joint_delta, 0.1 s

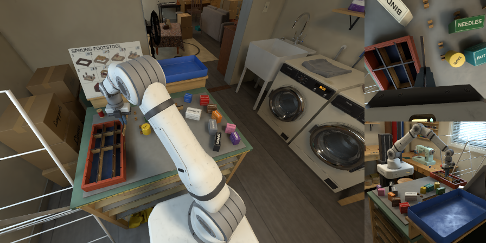R joints -26 41 83 0 55 36, 616 274 125, 1 0 -100, -17 -99 -1, 4. Torso joints 544. Base. Camera 0 126 715, 65 -20 -73, -30 -95 0

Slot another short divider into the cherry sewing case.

R469480537501483331496 B500500500
